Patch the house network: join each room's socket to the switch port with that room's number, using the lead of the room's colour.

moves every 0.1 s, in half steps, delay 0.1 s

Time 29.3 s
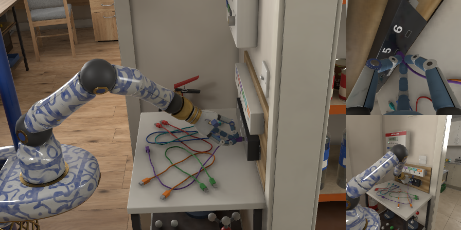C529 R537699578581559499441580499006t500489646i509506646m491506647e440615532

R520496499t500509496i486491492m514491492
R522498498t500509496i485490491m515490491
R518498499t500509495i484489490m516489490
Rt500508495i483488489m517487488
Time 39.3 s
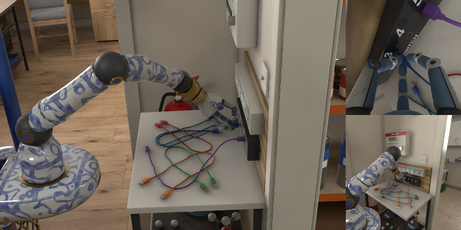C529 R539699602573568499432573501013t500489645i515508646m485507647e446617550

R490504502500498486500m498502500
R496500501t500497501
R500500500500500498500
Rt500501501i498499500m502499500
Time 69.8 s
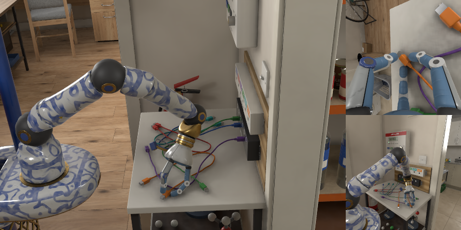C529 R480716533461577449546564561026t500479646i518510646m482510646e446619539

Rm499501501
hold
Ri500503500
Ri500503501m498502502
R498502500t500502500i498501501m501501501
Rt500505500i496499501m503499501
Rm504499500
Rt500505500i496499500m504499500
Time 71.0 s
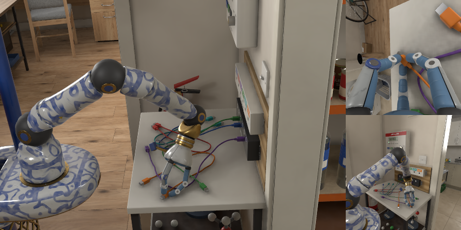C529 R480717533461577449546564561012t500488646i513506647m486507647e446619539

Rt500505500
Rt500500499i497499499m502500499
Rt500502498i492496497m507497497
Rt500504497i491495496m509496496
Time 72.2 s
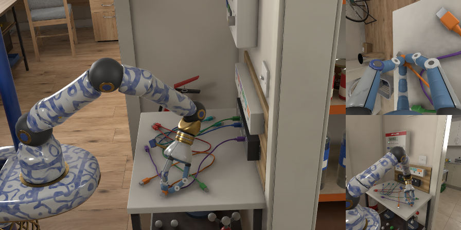C529 R480712533461577449546564561006t500494644i512505646m487506646e444617539

hold
R500498500t500502499m513496494
hold
R498498502
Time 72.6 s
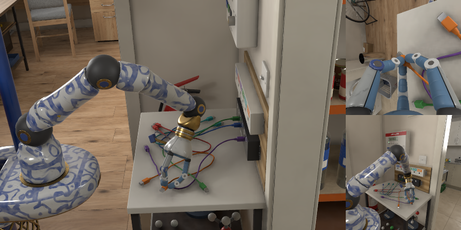C529 R480709533461577449546564561006t500494644i512505646m487506646e443615539

R489498520i487497493
R481498544m513497494
R475494573
R474492593500498500500
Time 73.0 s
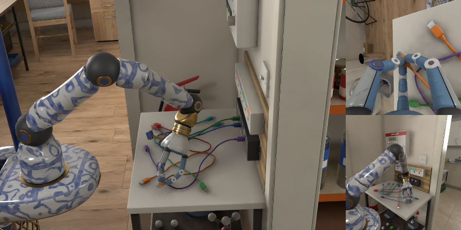C529 R476708542461577449547564561006t500494644i512506646m487506646e442614543

R483488598500486500500e505496544
R497486592500470500500e505498544
R507484580500460502500
R513482569498454502500t500502500
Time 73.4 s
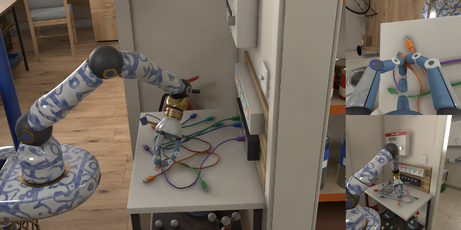C529 R475706561469576443536565567006t500494644i512506646m487506646e443613551

R519480558498450500500
R524480549498450500500i486497493
R529480544498450500500t500501499m514497493
R532480537498448500500
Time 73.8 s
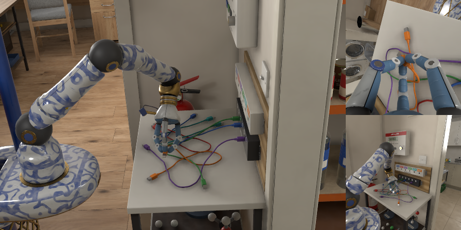C529 R480702573492575435508566575006t500494645i512506646m487506646e442612560

R533478531498448500500e489488506
R535478529500448500500i487497494
R536482525500448498500
R538482522498448498500t500501500
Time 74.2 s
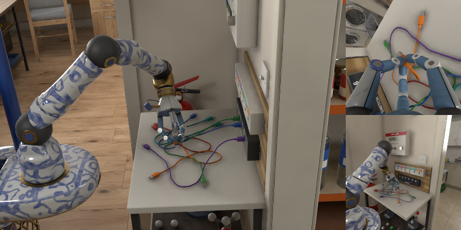C529 R489697580518575436478567571006t500494645i512506646m487506646e440609562

R540484520498448498500m514498493
R541486516500448498500i486497493
R545486513500448498500
R547488513500448498500e487488472
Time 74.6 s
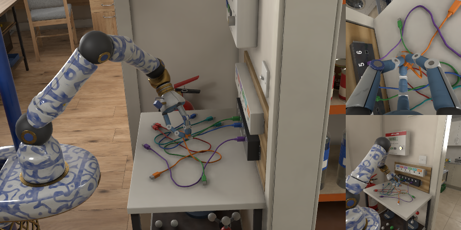C529 R499694584542573447453568556006t500494645i512506646m487507646e436605561

R549492512500448498500
R552494510499448496500i486498493
R554496508499450496500t499500500
R558498507500450498500
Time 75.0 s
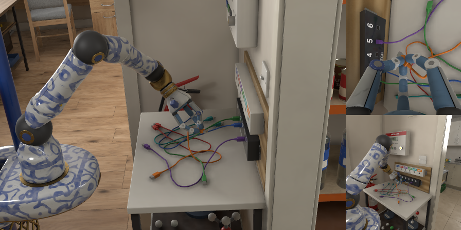C529 R511692588561572466436569533006t500494645i512506646m487507646e433603555

R564506506502450498500
R567512503501450496500m514497493
R563518500501460496500
R557522499502470498500
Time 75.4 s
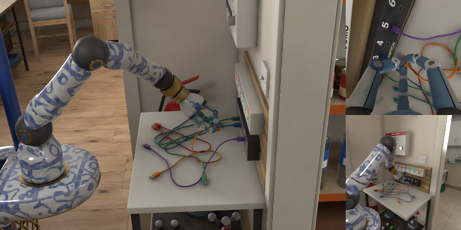C529 R524694590570571490429570507006t500494645i512506646m487507646e434604547

R546520499502484500500e527532479
R532516497
R518508497
hold
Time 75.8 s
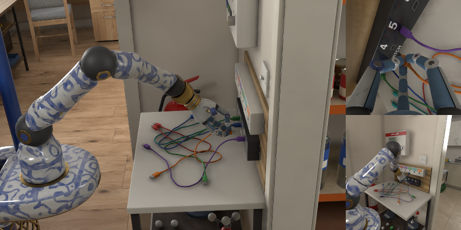C529 R533698590570571498429570500006t500494645i512506646m487507646e439610543

R500500500500500498500
hold
hold
R510500498503498495500
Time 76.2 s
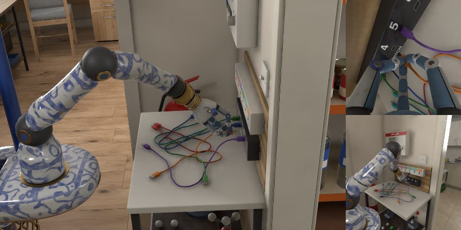C529 R534698590571570498430571500006t500494645i512506646m487507646e440611543

R518502497505498491500
R518502499503498493500
R514500502
R512500500
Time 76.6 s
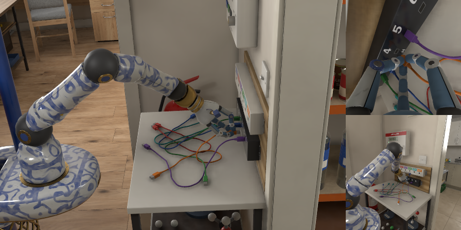C529 R537698590574567500433574501006t500494645i512506646m487507646e441612543

R514500500
R514498500
R512500500
hold
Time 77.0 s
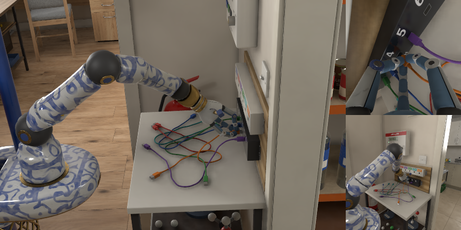C529 R540698590574567500433574500007t500494645i512506646m488507646e442614543

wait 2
Ri489497495m511497495
R500500500i496499498m504499498
Ri501500500m499500500
R498500498500500498500t500498500i501501500m499501500
R486506498498500488500t500497500i501501500m499501500
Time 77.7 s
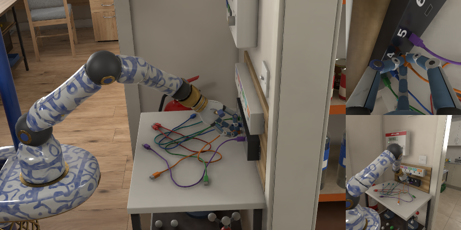C529 R540698590574567500433574500008t500494645i513507646m487507646e442614543

R475512498497500478500t500497500i501502500m498502500
R482508501497498482500t500492501i504504500m495503500
Rt500489501i504503500m496503500
Rt500490501i502501500m498501500
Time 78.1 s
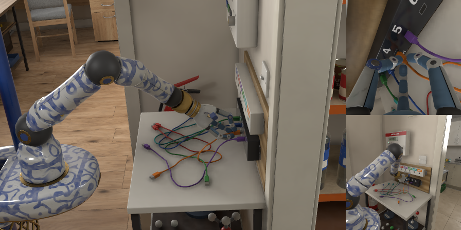C529 R537699590581559500441581499015t500489645i515509646m484509646e442614542

Rt500502501i497499500m503499500
R498500500t500504500i496498500m504498500
Rt500505500i496498500m504498500
Rt500505500i496497500m504498500
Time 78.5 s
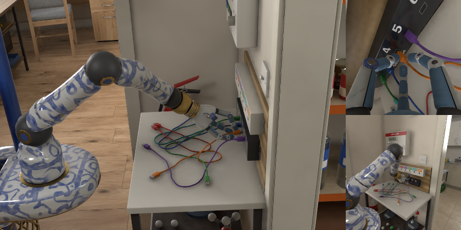C529 R537700590581558500442581498019t500484647i515509647m484509646e442614542

Ri496497500m504498500
Rt500504500i496497500m504498500
Rt500499500i500500499m504497500
Rt500508496i490495494m508495495
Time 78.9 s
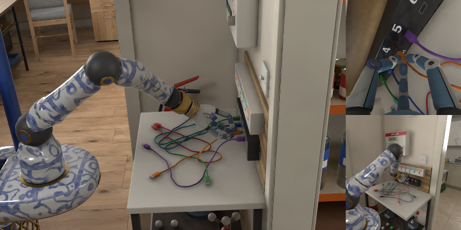C529 R536700590581558500442581498010t500488647i512507647m489507647e442614542

Rt500521487i474485481m523486482
Rt500531478i463479466m533481467
R500498500t500525482i468482472m529484474
R508498501t500519487i471485476m527486477
